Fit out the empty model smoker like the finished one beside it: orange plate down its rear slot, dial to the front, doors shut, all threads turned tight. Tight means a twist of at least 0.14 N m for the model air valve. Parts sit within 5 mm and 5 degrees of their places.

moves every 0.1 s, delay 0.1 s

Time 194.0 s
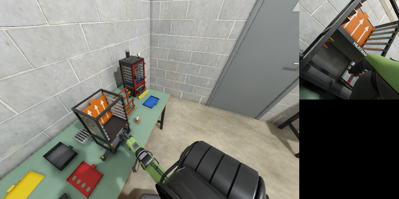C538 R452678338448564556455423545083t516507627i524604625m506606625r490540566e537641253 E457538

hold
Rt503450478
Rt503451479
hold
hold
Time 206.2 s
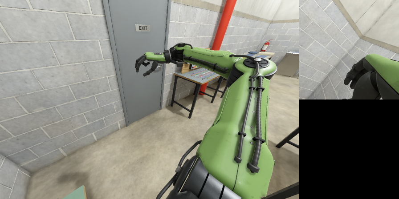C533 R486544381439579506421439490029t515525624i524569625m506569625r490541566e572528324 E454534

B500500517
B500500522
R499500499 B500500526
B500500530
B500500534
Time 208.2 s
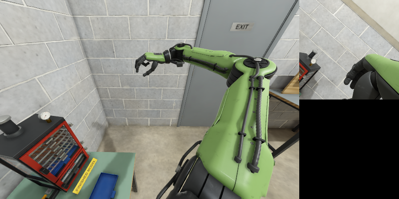C533 R485544381439579506421439490029t515525624i524569625m506569625r490541566e572528324 E454534

B500500586
B500500587
B500500589
B500500590
B500500591
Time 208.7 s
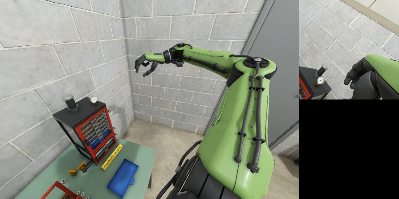C533 R485544381439579506421439490029t515525624i524569625m506569625r490541566e572528324 E454534

B500500592
B500500593
B500500594
R499499499 B500500594
B500500594
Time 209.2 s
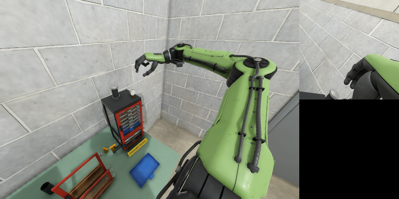C533 R485544381439579506421439490029t515525624i524569625m506569625r490541566e572528324 E454534

B500500594
B500500593
B500500592
B500500591
B500500591
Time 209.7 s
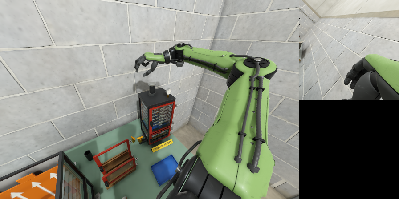C533 R485544381439579506421439490029t515525624i524569625m506569625r490541566e572528324 E454534

B500500590
B500500588
B500500586
B500500584
B500500582
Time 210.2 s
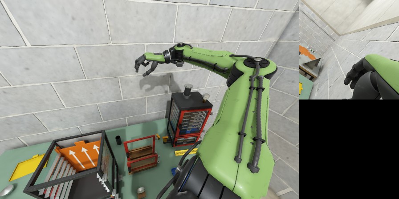C533 R485544381439579506421439490029t515525624i524569625m506569625r490541566e572528324 E454534

R500500500 B500500579
B500500577
B500500574
B500500572
B500500569
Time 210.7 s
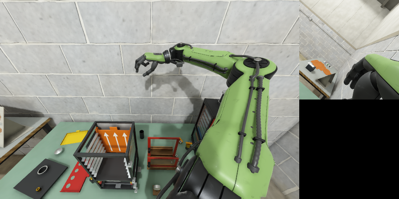C533 R485544381439579506421439490029t515525624i524569625m506569625r490541566e572528324 E454534

B500500566
R500499500 B500500562
B500500558
B500500555
B500500551
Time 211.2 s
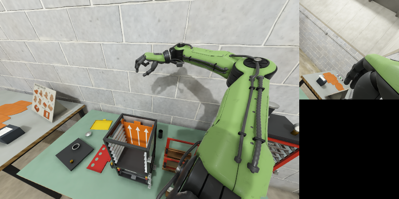C533 R485544381439579506421439490029t515525624i524569625m506569625r490541566e572528324 E454534

B500500547
B500500543
R501500500 B500500540
B500500535
B500500531
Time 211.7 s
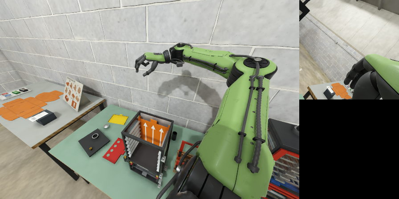C533 R485544381439579506421439490029t515525624i524569625m506569625r490541566e572528324 E454534

B500500526
B500500523
B500500518
R501499500 B500500514
B500500509
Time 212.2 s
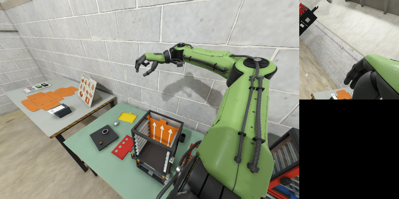C533 R485544381439579506421439490029t515525624i524569625m506569625r490541566e572528324 E454534

hold
hold
hold
hold
R500503500
R500507500e500508500
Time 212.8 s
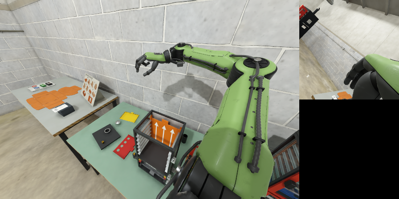C533 R486544381439579506421439490029t515525624i524569625m506569625r490541566e572528324 E454534

R500513500e500513500
R500517499e500518499
R500520499e500521500
R500524499e500524500
R499528499e500526501
